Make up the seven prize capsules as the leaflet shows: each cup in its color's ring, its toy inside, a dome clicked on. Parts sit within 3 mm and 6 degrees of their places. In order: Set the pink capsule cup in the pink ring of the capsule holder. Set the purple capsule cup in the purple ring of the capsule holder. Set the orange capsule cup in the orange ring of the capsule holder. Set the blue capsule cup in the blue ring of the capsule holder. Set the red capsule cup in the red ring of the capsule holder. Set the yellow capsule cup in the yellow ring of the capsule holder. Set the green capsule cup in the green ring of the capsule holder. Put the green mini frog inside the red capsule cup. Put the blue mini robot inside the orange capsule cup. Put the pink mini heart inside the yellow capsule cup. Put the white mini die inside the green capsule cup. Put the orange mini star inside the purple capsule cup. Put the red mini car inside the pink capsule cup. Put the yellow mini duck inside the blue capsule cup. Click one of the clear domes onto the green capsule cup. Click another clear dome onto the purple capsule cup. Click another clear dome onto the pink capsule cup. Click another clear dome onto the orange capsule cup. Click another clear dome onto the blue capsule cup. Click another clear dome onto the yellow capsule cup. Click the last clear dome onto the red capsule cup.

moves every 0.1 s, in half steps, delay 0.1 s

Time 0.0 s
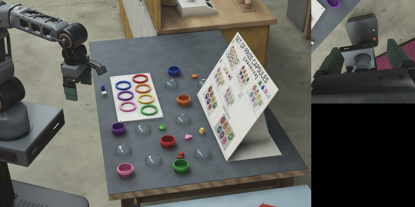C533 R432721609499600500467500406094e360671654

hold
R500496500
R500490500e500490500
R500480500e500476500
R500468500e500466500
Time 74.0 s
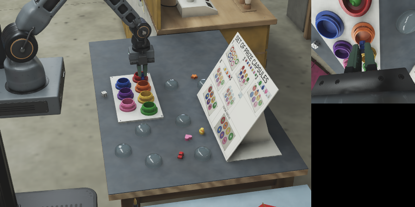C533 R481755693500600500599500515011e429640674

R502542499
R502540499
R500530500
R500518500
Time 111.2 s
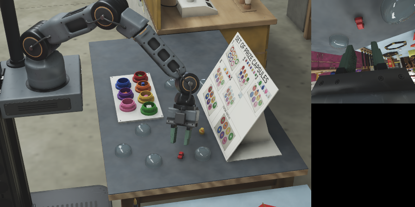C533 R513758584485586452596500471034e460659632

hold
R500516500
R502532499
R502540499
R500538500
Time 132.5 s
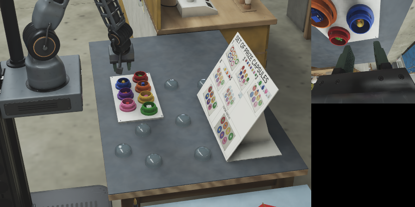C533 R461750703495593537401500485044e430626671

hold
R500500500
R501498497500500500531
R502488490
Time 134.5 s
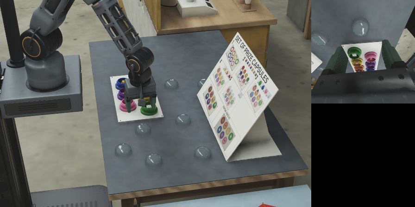C533 R482745614497599511404500473075e435631636

R531502381488494497500
R531508383488496497500
R529518387489496496500
R524534406492496497500
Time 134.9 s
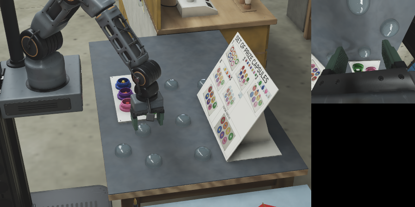C533 R489747589499600503405500469075e439639625

R518546433493496499500
R512544464495498498500
R505532487
R501516497
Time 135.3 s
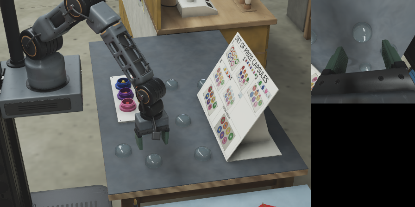C533 R491756580500600501405500468075e443647619

hold
hold
hold
R503514501
R504530500
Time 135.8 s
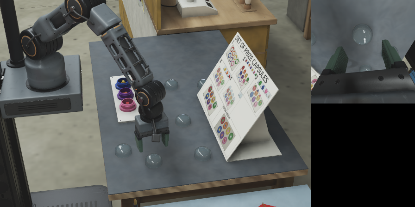C533 R491756580500600500405500468075e444648618

R503546501
R500554500
R500550500
R502540499
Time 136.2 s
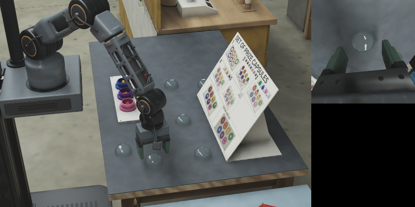C533 R491767580500600500405500468075e447654616

R502528499
R500516500
R498506501
R500502500
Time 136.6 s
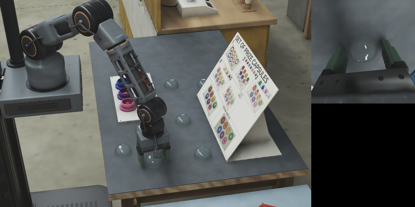C533 R491772580500600500405500468075e449657615

hold
R500500500500500500477
hold
hold
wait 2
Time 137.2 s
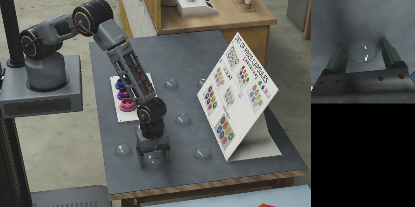C533 R491772580500600500405500468067e449657615

hold
hold
hold
hold
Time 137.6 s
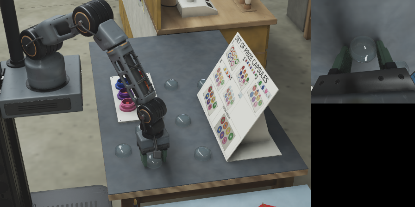C533 R491772580500600500405500468054e449657615

hold
R500482500
R499462503
R499436513
R498418529
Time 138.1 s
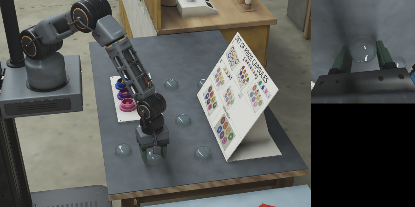C533 R491764581500600500405500468054e446651617

R498424554
R495448577
R495474598
R495490612
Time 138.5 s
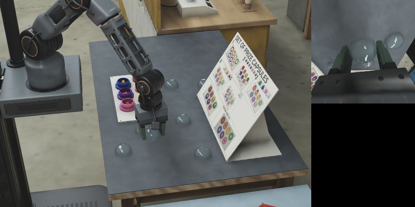C533 R491752597500600500405500468054e442639628

R493498617
R493500617
R493502617
R494502619
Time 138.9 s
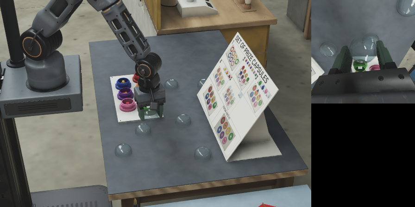C533 R489752622500600500405500468054e441634641

R493502617
R494502614
R495504603
R496508585
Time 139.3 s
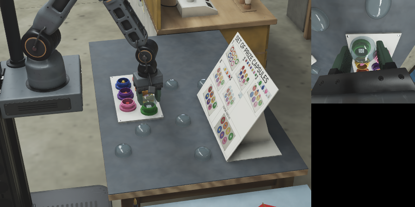C533 R488752646500600499405500468054e440631652

R498514555
R500516530
R500510511
R499504503
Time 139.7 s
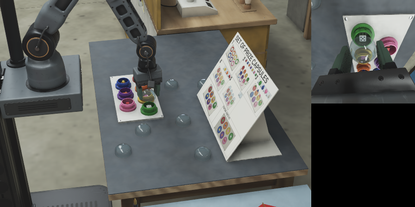C533 R487755654500600500405500468054e442632656

hold
hold
R501512502
R501522502
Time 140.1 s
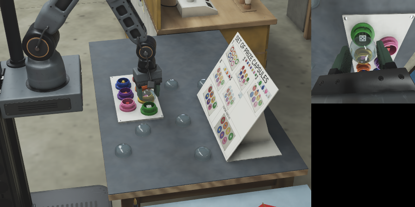C533 R487756654500600500405500468054e443633656

R503528501
R501528502
R500520500
R500512500
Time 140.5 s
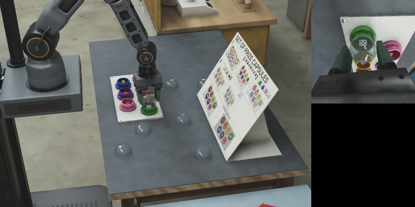C533 R487761655500600500405500468054e447636656

R500508500
R500508500
R500508500
R500506500
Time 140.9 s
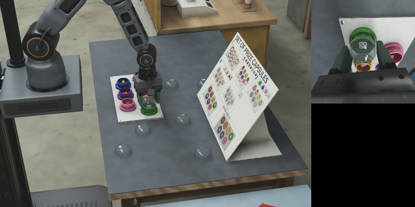C533 R487763655500600500405500468054e448637656

hold
hold
R500500500500500500490
hold
hold
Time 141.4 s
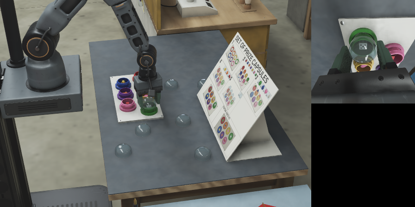C533 R487763655500600500405500468056e448637656

hold
hold
R500504500
R500508500
R500508500
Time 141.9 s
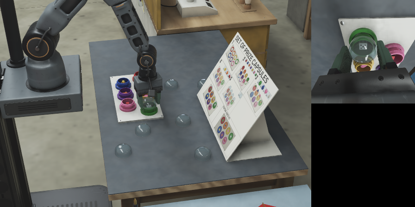C533 R487764655500600500405500468056e449638656

R500512500
R500516500
R500520500
hold
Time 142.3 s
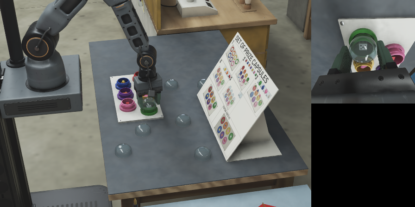C533 R487764655500600500405500468056e449638656

hold
hold
R500512500
R500506500500500500510
R500504500
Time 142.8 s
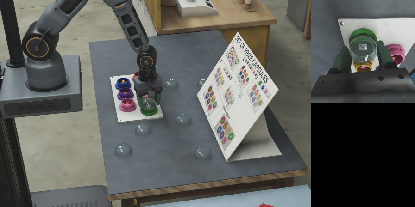C533 R487764655500600500405500468056e449638656

hold
hold
hold
hold
R500484500
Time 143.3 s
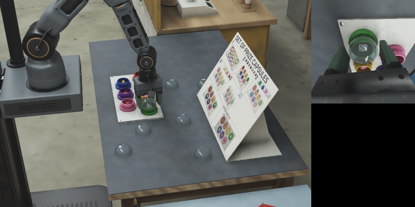C533 R487765655500600500405500468066e449638656

R499468498500500500509
R497456493
R496454482
R494466457
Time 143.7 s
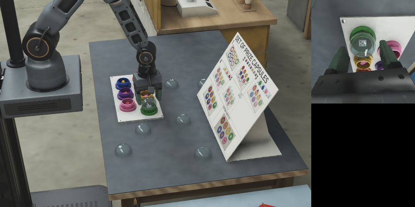C533 R487757654500600500405500468071e443633655

R488482429
R484494409
R484500400
R485502408
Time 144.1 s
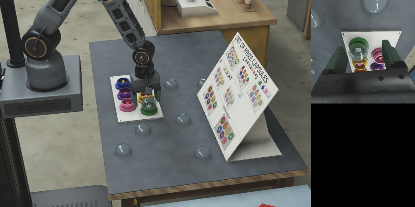C533 R484754638500600500405500468075e440632646

R486504425
R492510451
R495514474
R500510489
